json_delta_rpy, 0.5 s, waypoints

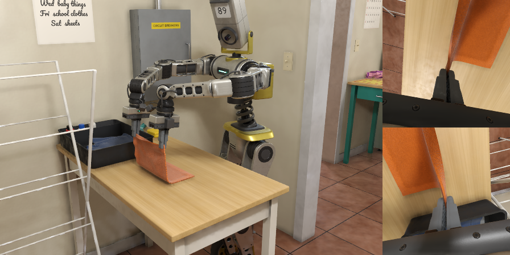R 553 34 163, 11 3 -99, 96 25 11, 4. L 498 245 169, 12 3 -99, -96 -26 -12, 3. Base. Camera 901 1529 631, -36 -89 -28, -92 38 -1

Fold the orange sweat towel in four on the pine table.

{"right": {"position": {"x": -22.1, "y": -6.7, "z": -8.5}, "rotation": {"roll": 1.1, "pitch": -4.1, "yaw": 0.0}, "grip": 0.00}, "left": {"position": {"x": -25.3, "y": -6.0, "z": -11.4}, "rotation": {"roll": 1.5, "pitch": -3.6, "yaw": 0.0}, "grip": 0.00}}
